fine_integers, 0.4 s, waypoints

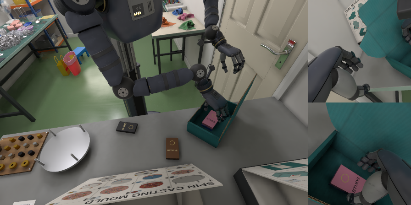R 488 58 72, 0 0 -100, 100 8 0, 67, tips 15 5 124, 21 88 126, 4 87 126, -12 88 122, -27 90 109. L 435 268 174, 41 -11 -91, -87 23 -42, 39, tips 15 -20 124, 21 -74 126, 5 -74 125, -12 -74 121, -27 -77 110. Base. Camera 643 -435 634, -54 45 -71, 70 71 -9
48765,5836,7184,21287,23104,89,6707,1494,546,12449,2129,8773,12559,438,8733,12566,-1226,8784,12154,-2727,8959,10907,43547,26785,17382,-17237,22494,-5038,3898,1526,-1987,12428,2059,-7408,12570,452,-7362,12502,-1224,-7427,12113,-2696,-7669,10951,0,0,0

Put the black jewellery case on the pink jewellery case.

45032,2051,12872,22738,21679,-50,6711,1505,525,12446,2123,8812,12555,442,8705,12570,-1222,8802,12154,-2707,8938,10925,43528,26782,17370,-17238,22495,-5037,3905,1544,-2043,12452,2061,-7403,12572,451,-7421,12521,-1225,-7441,12106,-2701,-7722,10947,-2,0,-1
